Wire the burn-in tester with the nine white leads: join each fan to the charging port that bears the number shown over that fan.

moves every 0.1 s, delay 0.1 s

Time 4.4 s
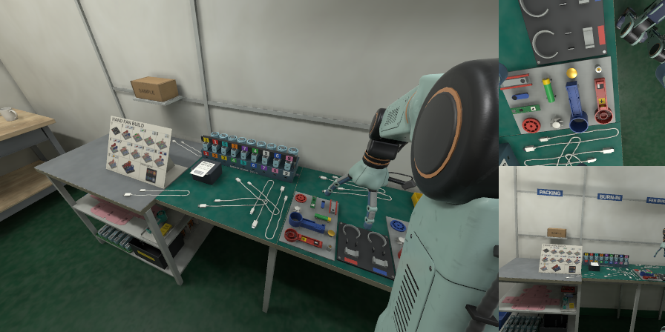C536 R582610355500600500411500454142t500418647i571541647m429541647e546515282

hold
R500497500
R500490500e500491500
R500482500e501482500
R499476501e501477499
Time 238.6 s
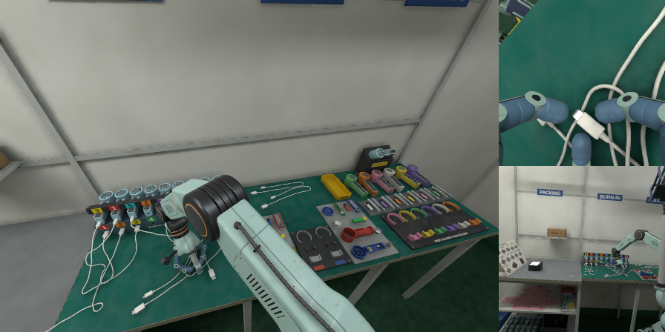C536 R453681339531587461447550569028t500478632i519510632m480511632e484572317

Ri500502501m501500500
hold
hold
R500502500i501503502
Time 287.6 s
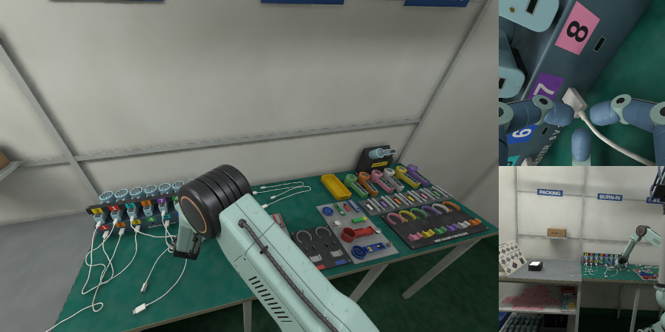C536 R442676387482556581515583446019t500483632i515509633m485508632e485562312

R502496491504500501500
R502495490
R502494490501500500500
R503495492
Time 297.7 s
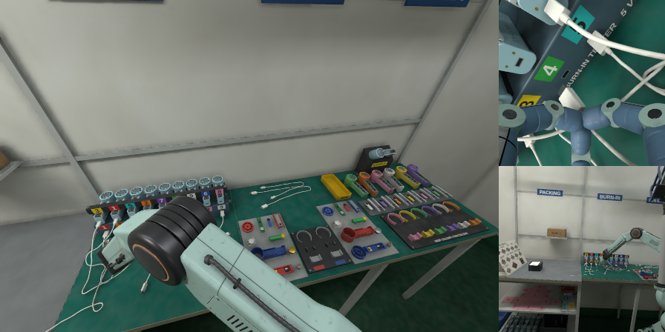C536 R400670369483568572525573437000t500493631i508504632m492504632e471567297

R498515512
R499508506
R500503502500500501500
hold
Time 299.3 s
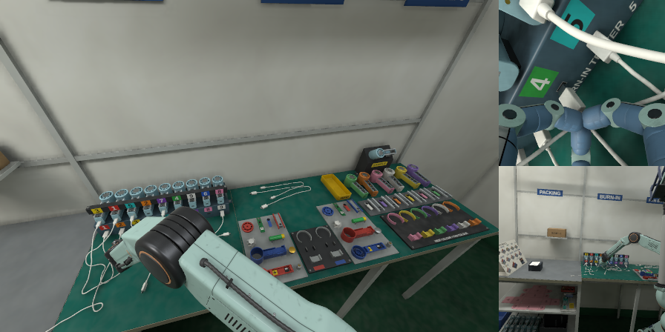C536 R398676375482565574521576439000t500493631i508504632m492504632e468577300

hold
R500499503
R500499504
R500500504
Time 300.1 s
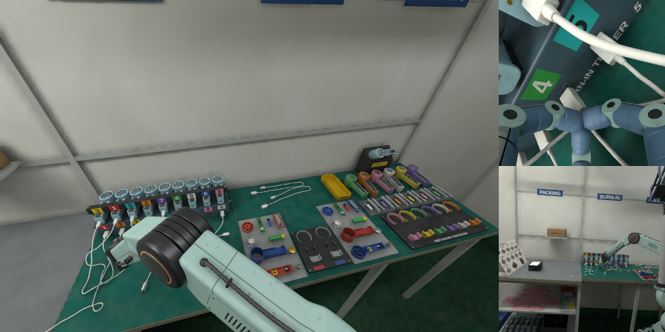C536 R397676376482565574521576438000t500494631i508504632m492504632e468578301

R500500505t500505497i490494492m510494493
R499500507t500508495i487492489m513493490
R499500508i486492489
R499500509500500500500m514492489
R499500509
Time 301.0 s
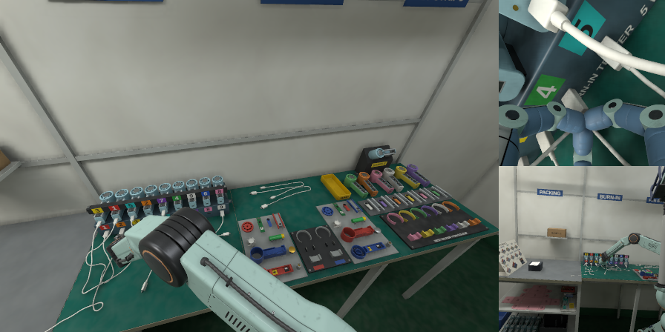C536 R397676379482565574521576438000t500495630i508506632m492506632e468579302

hold
R498502507
R499502504
R500502501
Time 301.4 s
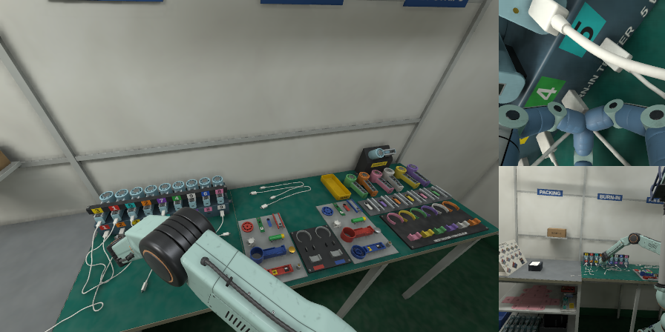C536 R397676379482565574521576438000t500496630i508506632m492506632e468579302

R500501499
R500501498
R501501498
hold
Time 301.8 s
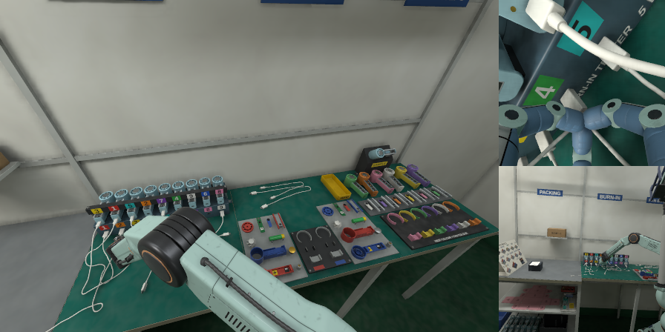C536 R397676377482565574521576438000t500494631i507505633m492505633e468578301

hold
R500500499t500509494i485491488m514492488
hold
Rt500506495i489493490m511494490
R500500499502500500500t500498498i498499495m502499495
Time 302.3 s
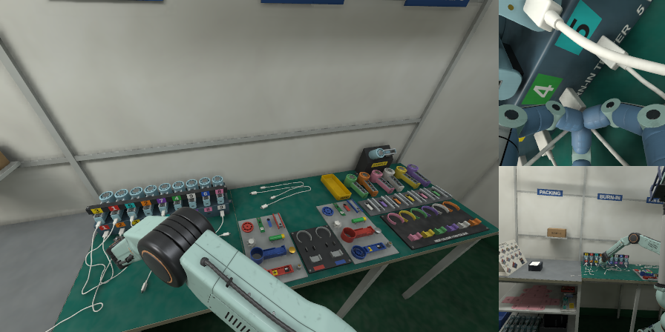C536 R398676377482565574521576438000t500494632i507504633m492504633e468578301

R500500499504500501500t500491501i505503499m495503499
R500500499506500502500t500490502i507505500m493505500
R500500498507499502500t500492502i508505501m493506502
R500500498508499502500i505503501
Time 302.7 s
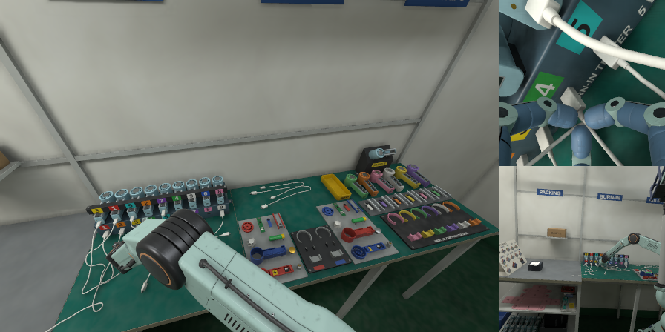C536 R398676377481560578520580444011t500486632i512507632m488507632e468579301

R501499496508500503500t500493500i507504501m491505501
R501499494507500503500m491504500
R501497492506500502500m491504500
R502496491504500501500
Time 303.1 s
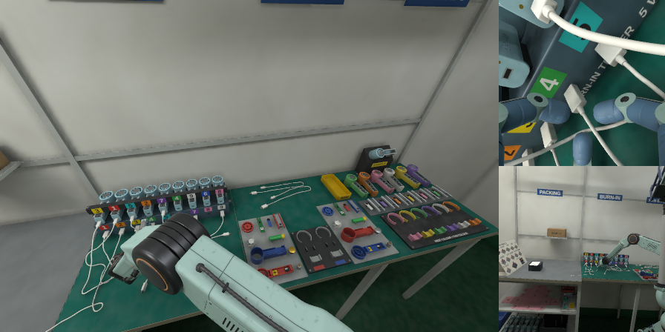C536 R398675375478550584517586453028t500479633i518510633m480512632e467580299

R502495490i501501500
R502494490m501499500
R502496494m504498500
R501498498
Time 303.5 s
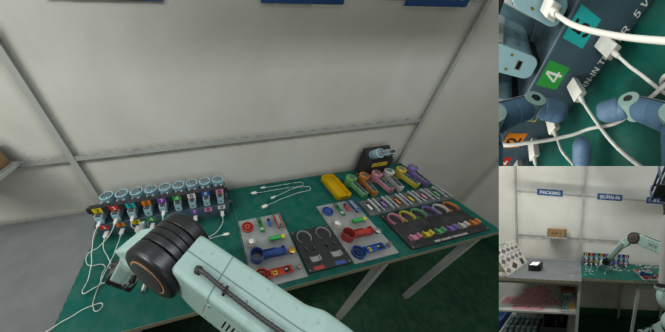C536 R399673371478548585517588455032t500478633i520512633m477513633e466577297

Rm503498500
Ri500499500
hold
R501496495
R504490489
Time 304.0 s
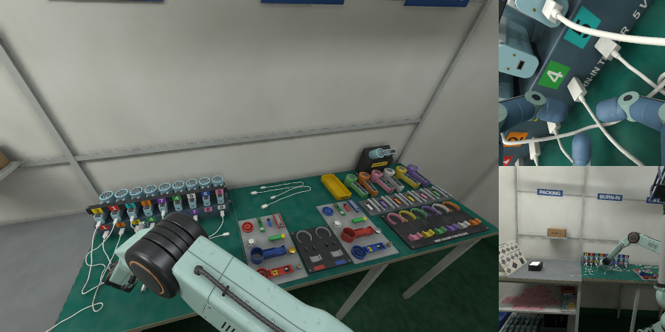C536 R399673371478548585517588455029t500478633i520511633m480511632e466577297

R511484482498504501500
R519481478495509502500
R531484482492516504500
R543490490489525506500
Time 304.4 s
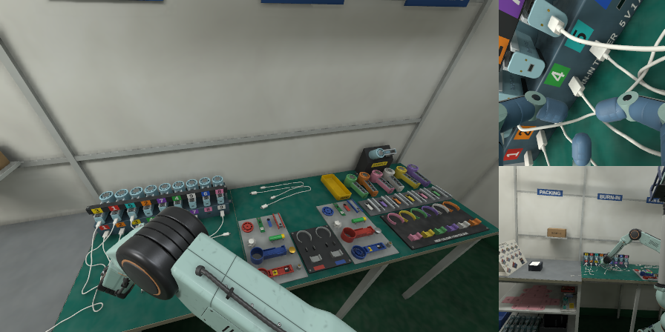C536 R404667364482550585513586451029t500478633i520511633m481511632e468568293

R548496497486531507500
R548499503486535508500
R546499508488536509500
R545498512489537509500
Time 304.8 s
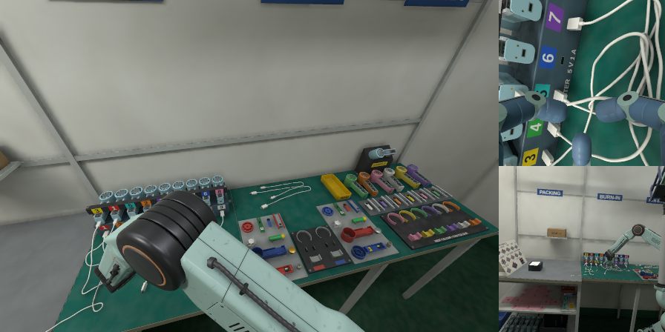C536 R424664362510564576480576438029t500478633i520511633m481511632e473559293

R544496514490538508500
R544494514490539507500
R544493513490538505500
R543492512489536504500
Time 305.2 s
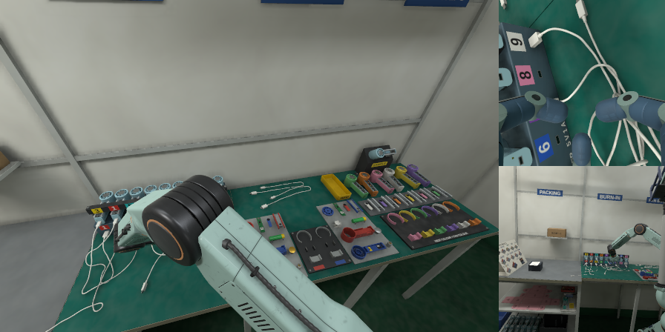C536 R444663366538577552439563452029t500478633i520511633m481511632e478558301

R539495509489532504500
R533499507490526503500
R525505505493517502500
R517510503496509501500
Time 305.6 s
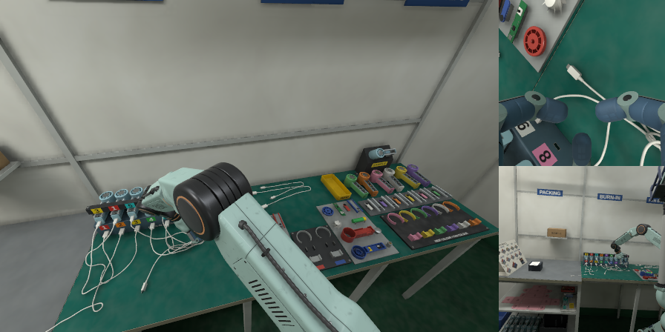C536 R461661369550585518418553477029t500478633i520511633m481511632e485559311

R509508501
hold
hold
R502504503t500503500i496498500m503498500
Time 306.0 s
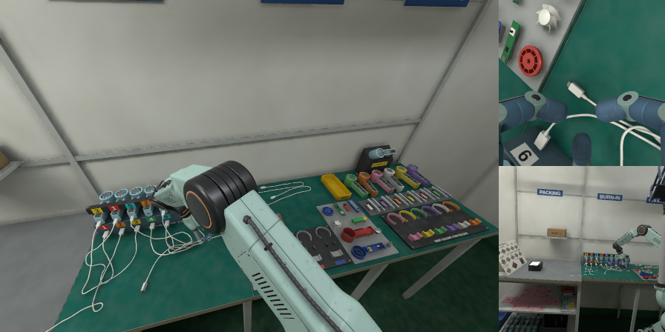C536 R465664370550586511416551482029t500478633i520511633m481511632e487560314

R505509505t500503499i495498498m504498498
R507515507t500511494i485492490m514492491
R509519508t500503498i495498497m504498497
R511523509t500509495i488493492m512493493
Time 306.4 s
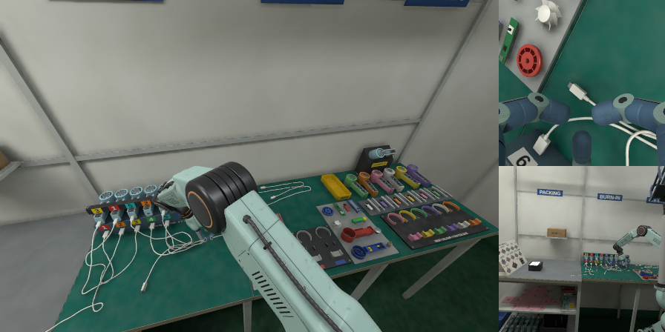C536 R467667372550586511416551482018t500482631i514508631m485508630e487562315

R511525510t500496503i506504505m495503505
R509524508
R506520505t500495504i508505506
R504515502
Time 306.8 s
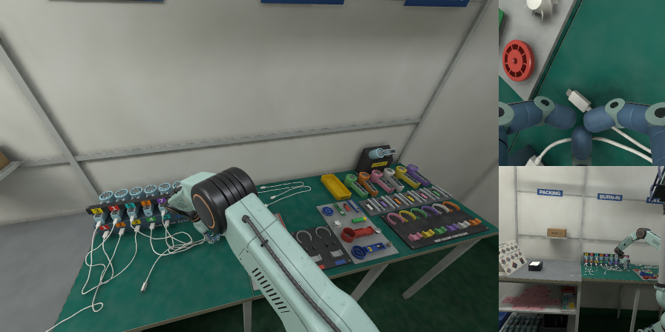C536 R472678375550586511416551482013t500484631i511507630m488507630e487569319

R503510501m498501501
R502505500
hold
Ri501501501
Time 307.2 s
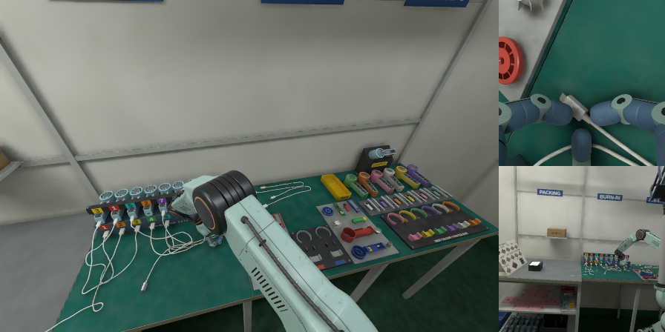C536 R473682376550586511416551482019t500482632i515508632m485508632e487571321

Rm499502501
hold
R502501500i502501501
R502499499i502502502m498502502
R502500499
Ri501501501
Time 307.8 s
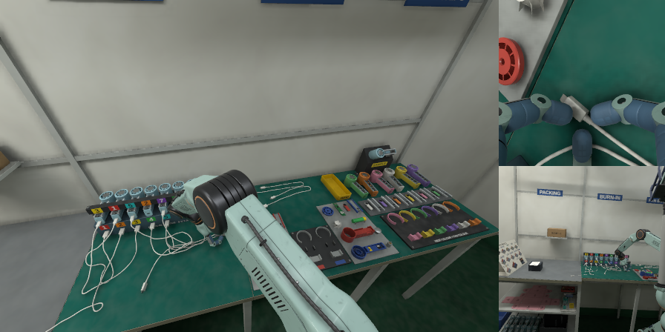C536 R473681376550586511416551482020t500482632i516509632m485509632e488570320

R501502500
Rt500505500i496497500m504497500
hold
Ri496497500m504497500
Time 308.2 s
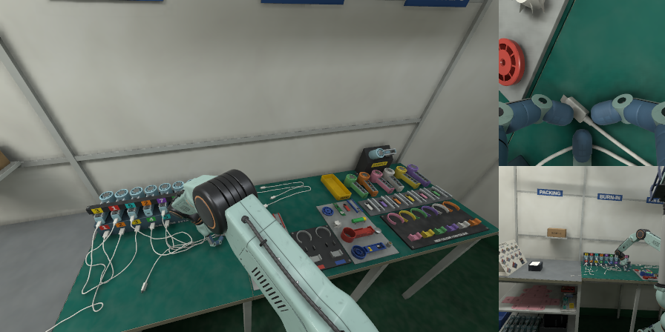C536 R473681376550586512416551482017t500484632i515508633m485509633e488570320

Rt500504500i495498500m505497500
Rt500504501i495498500m505498500
Rt500504500i495498499m505498499
Rt500505500i495497500m506498499
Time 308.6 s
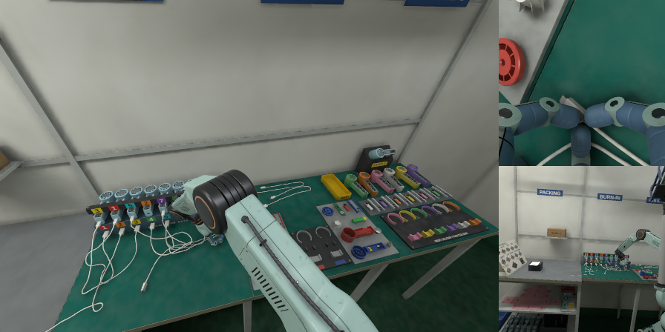C536 R473682376550586512416551482007t500490633i509505633m488506634e488570320

Rt500505500i495497500m506498499
Rt500501499i499499499m502500498
R500501499499500500500t500504497i495497495m507497495
Rt500504497i494496495m508497495
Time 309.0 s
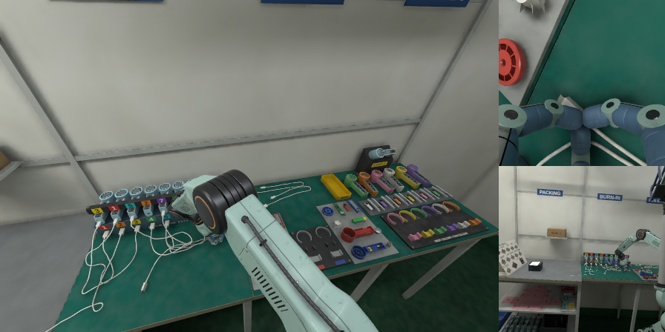C536 R473681376550586511416551482003t500492633i507504634m489505634e488570320

R501500500i493496496
R500498500t500504498i493496495m509497495
R497496499i492496495
R493494498t500505497i492495493m509496493
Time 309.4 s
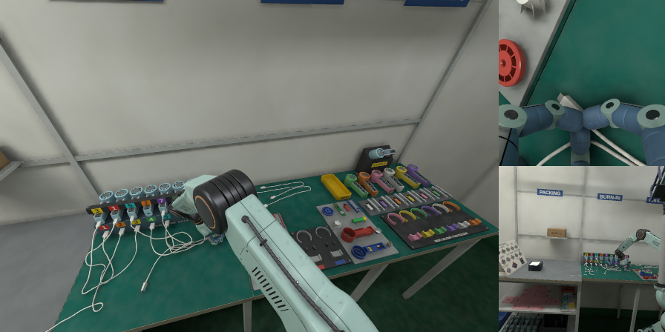C536 R473681375550586511416551482000t500494632i507504633m491504633e488570321

R490488498i491495493m510496493
R489483498i492495494m509497494
R491484498
R494487499
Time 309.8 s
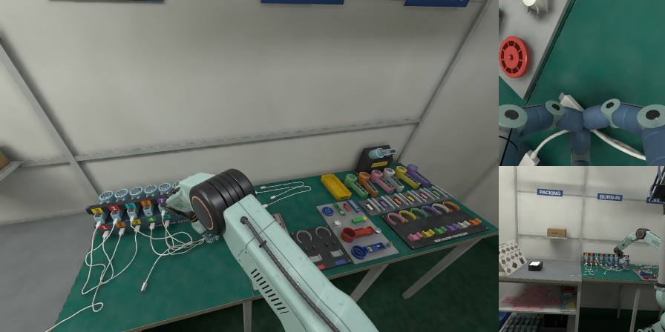C536 R469676375550586511416551482000t500494632i507504633m491504633e487569319

R497493499
hold
R500500500
hold
R500499500
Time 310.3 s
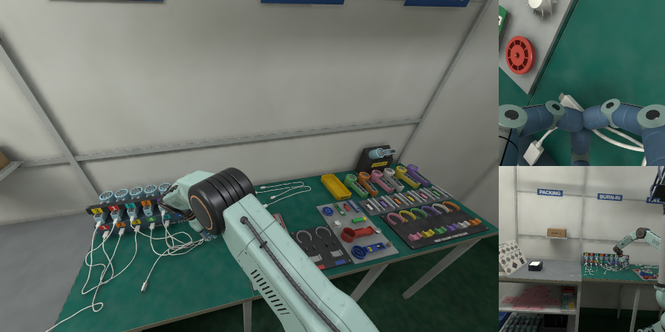C536 R468673374550586511416551482000t500494632i507504633m491504633e487567318

R500493501500499500500
R500485503501497499500
R501478507503492499500
R501476512504487499500
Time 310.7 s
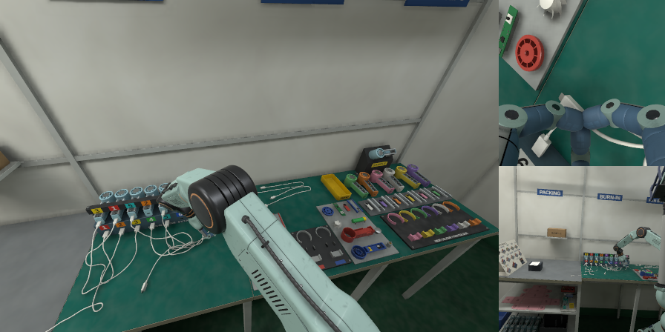C536 R468669375550585514417552479000t500494632i507504633m491504633e487565317

R499480515505480498500
R496485518507474497500
R492488517507471496500
R489490514505470496500i491495493m509496493
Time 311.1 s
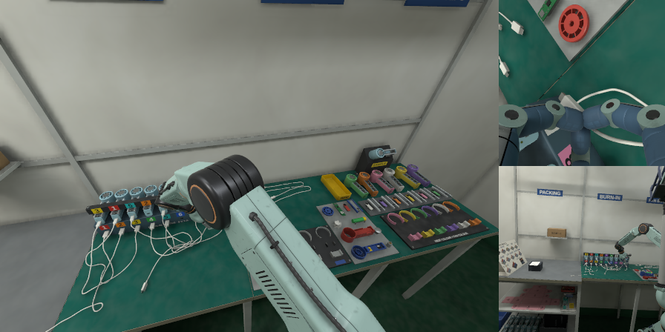C536 R467660383545582536429557458000t500494632i507504633m491504633e490557313

R486492510504469496500t500505497m510496493
R484493506504469496500t500506496i490494492m511495492
R481494501503469496500
R479495496501469495500
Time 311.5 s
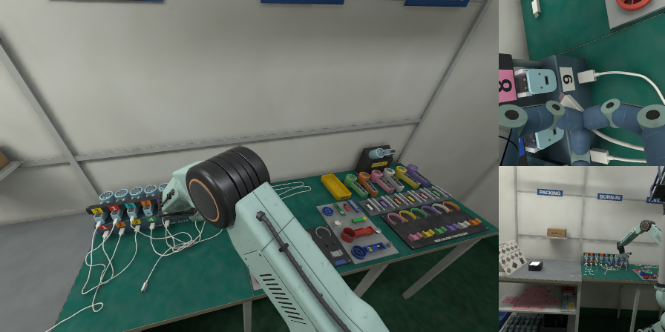C536 R460657388527577558459564435000t500494632i507504633m491504634e491550309

R479497491500469495500
R479498489500470495500
R480501488499472495500
R482503490498475495500
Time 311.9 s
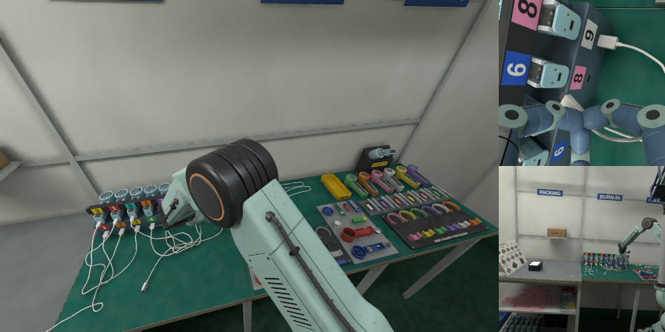C536 R450656384504576565497566425000t500494632i507504633m491504634e493545306

R485505497499480496500
R487506504499486498500
R491506510499492499500t500505497i491494493m510496493
R495504512500496499500t500504497i492495494m508497494
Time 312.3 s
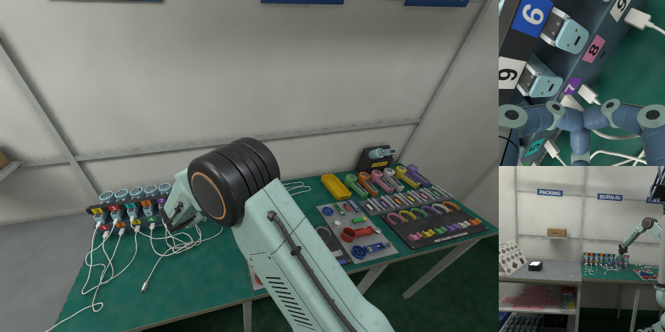C536 R443658383491577563520564425000t500494632i507504633m491504634e494544306

R497502508
hold
R500500500500500501500
hold
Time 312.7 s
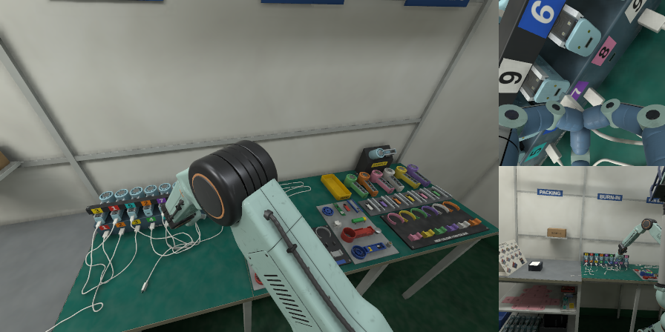C536 R442659386490577563522564426000t500494632i507504633m491504634e494546307

hold
R499500502501500502500
R499500503502501504500
R500501502502501503500
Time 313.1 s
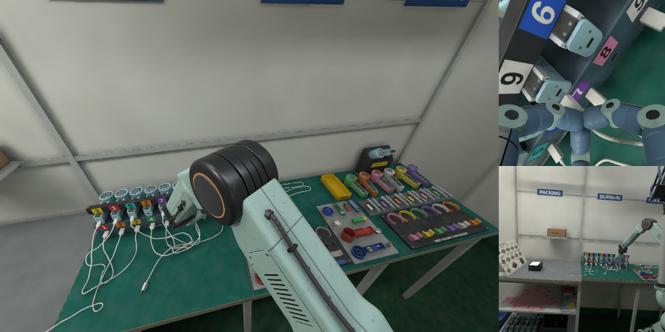C536 R442659386488576564520565427000t500494632i507504633m491504634e494546308

hold
R500500500
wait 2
R499500501
R498501501
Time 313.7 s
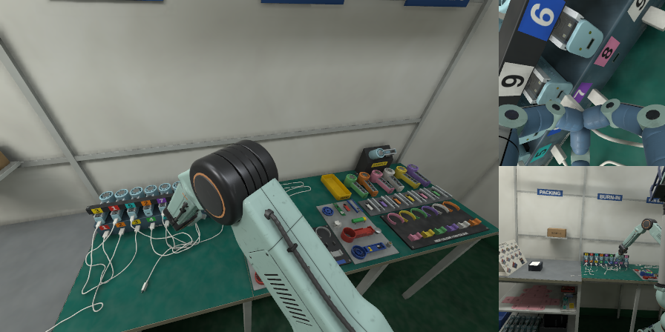C536 R442659387487575565519566427000t500494632i507504633m491504634e494546308

R498503502
R498503502
R499501502500500501500t500504498
R499500503t500505497i491494493m509496493
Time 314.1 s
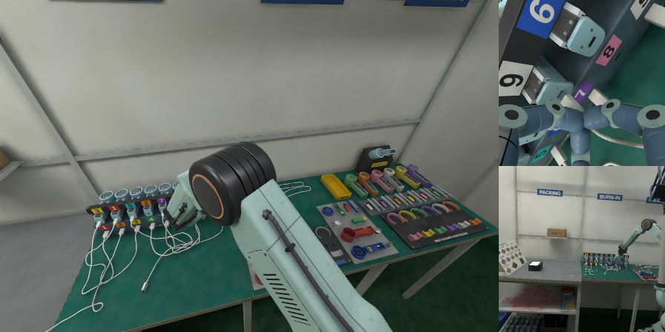C536 R441660387487575565519566427000t500494632i507505633m491504634e493547308

R499500504m510495493
R499500505t500506497i490493492m511495492
R499499506
R500499506
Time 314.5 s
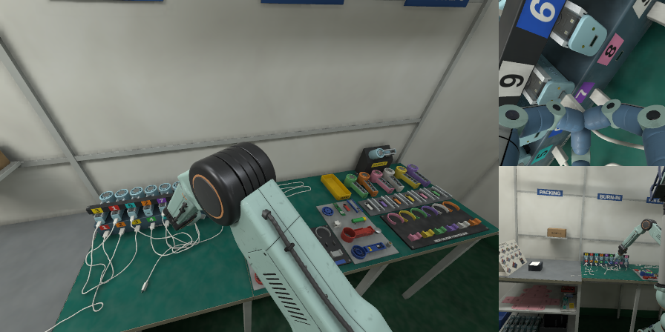C536 R441660388487575565518566427000t500495631i507505633m491505634e493548309

Rt500505496
hold
hold
hold
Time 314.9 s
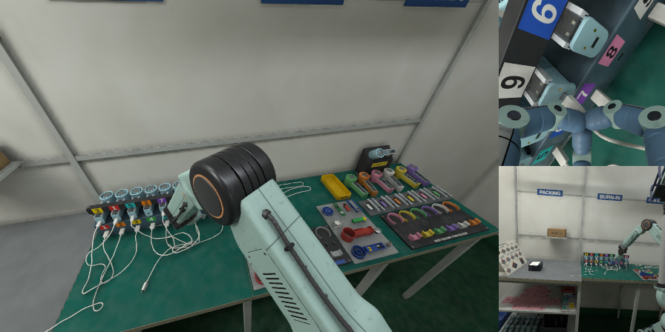C536 R441660388487575565518566427000t500496631i507506633m491505634e493548309

hold
R499500506
R499500507
R499499507
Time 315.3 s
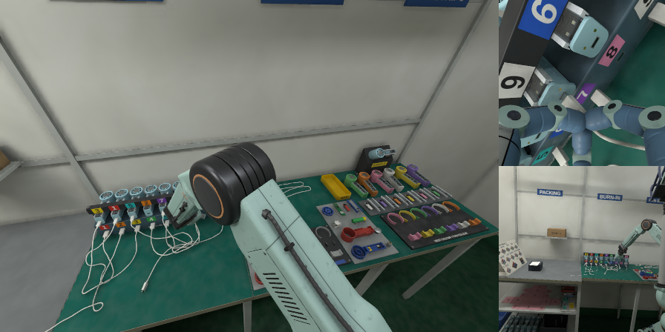C536 R441660389487575565518566427000t500496631i507507633m491506634e493548309

R499499508
hold
hold
R500499508500499500500t500505496i488490491m513492490
